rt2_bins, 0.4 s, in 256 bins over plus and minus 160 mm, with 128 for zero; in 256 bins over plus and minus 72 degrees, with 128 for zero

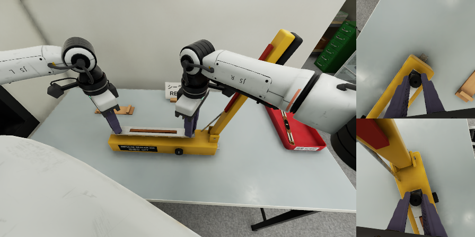R 440 155 107, 0 0 -100, -100 -1 0, 24. L 325 392 106, 0 0 -100, 35 94 0, 25. Base. Head 29 48. Camera 139 38 526, 58 32 -75, 48 -88 0

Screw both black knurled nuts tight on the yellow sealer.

0 128 128 128 128 128 127 177 128 128 128 128 128 128 186 128 128 128 128 128
